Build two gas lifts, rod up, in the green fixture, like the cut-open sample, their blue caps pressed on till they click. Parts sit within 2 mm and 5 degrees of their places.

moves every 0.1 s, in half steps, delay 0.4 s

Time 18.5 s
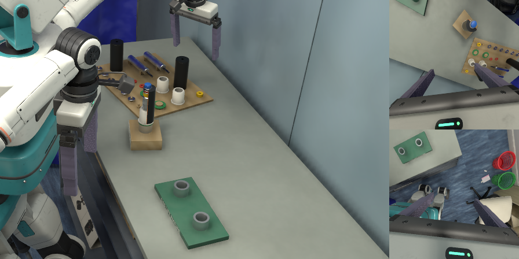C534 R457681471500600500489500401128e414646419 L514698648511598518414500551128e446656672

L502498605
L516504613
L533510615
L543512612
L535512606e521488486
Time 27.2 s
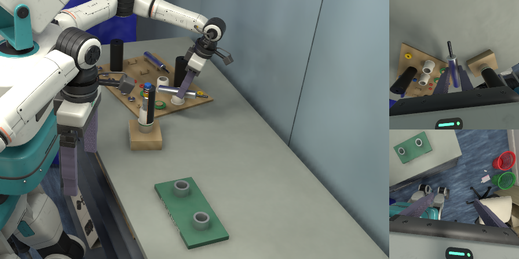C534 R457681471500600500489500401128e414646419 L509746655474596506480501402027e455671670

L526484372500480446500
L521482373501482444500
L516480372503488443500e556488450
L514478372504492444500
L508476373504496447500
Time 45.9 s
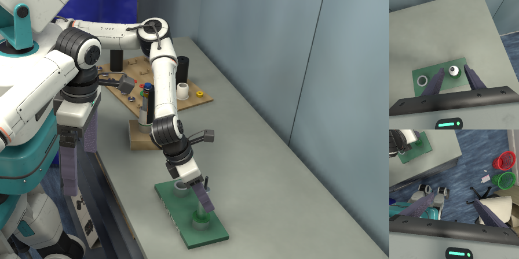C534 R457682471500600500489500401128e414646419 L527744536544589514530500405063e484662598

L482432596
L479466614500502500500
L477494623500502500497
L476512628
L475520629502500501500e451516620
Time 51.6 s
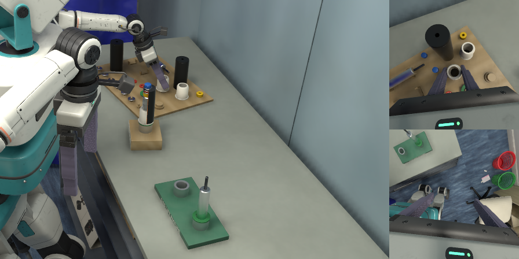C534 R457681471500600500489500401128e414646419 L492766713544589510522500402042e392698680

L522442387500498500500e515488507
L525452381e530480511
L527458378499498502500e543476514
L527462375497498500500e556472514
L527466375e570462513
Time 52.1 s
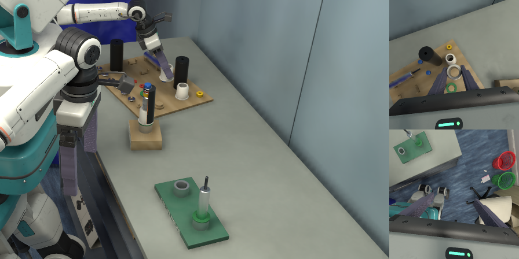C534 R457682471500600500489500401128e414646419 L496745694544589511522500403042e391696681

L525470374497498500500
L527470375
L525470374500498500500
L525472374500498500500
L525474374497498500500e620420461
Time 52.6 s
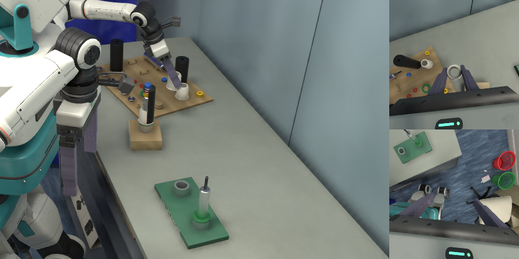C534 R457682471500600500489500401128e414646419 L503734659544589512524501403042e404689684

L525474374497498500500e618418444
L525474374498498499500e613422427
L526476372498498499500e606432414
L526476372497498500500e598444402
L526478372497498500500e586454394
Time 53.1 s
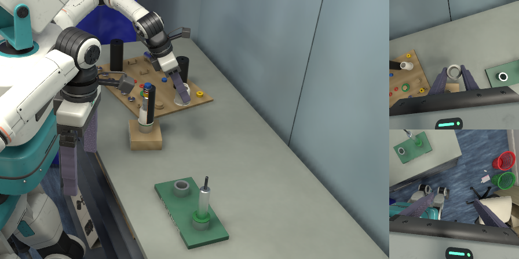C534 R457681471500600500489500401128e414646419 L510726624543589513527501404042e435668680

L526480372e574462387
L525480371498500499500e562470383
L524480372
L525482374498500499500
L528486373
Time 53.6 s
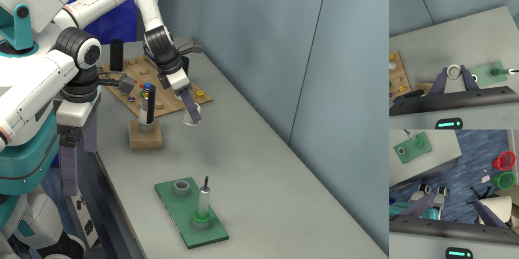C534 R457682471500600500489500401128e414646419 L518720585543589514530501405042e468648648

L525494374
L525506381500500497500
L521528411
L514546444
L509556476
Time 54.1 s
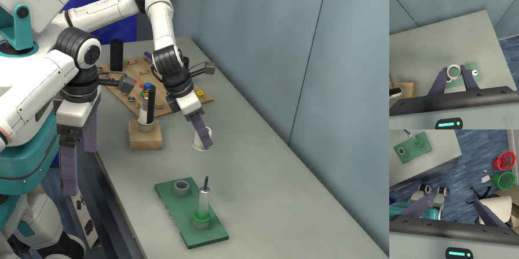C534 R457681471500600500489500401128e414646419 L524716550542589514531500405042e479646613

L504554495
L500546500e504514498
L500536500
L500518500
L500506503
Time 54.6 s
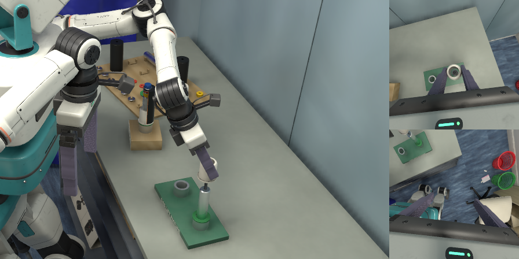C534 R457681471500600500489500401128e414646419 L527728535543589514531500405042e482654598

hold
hold
L500502500
L500508500
L500512500
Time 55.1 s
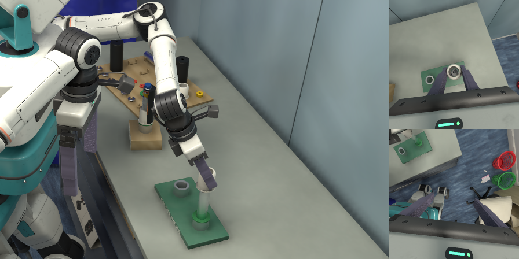C534 R457681471500600500489500401128e414646419 L527733536544589514531500405042e482655597

L500516500
L500524500
L500534500
L500546500
L500556500
L500560500
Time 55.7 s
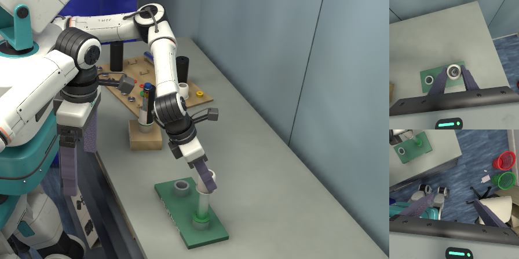C534 R457681471500600500489500401128e414646419 L527736536544589514531500405042e483657597

L502558501
L500550500
L499540502
L500528500
L500518500
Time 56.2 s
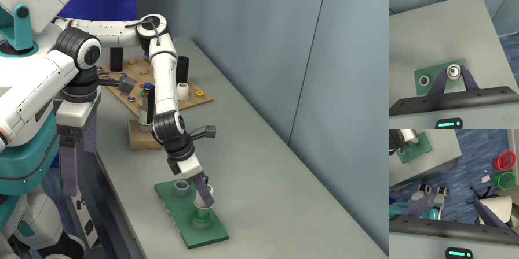C534 R457681471500600500489500401128e414646419 L527750536543589514531500405042e484665595

hold
hold
L500500500
hold
L500500500500500500515
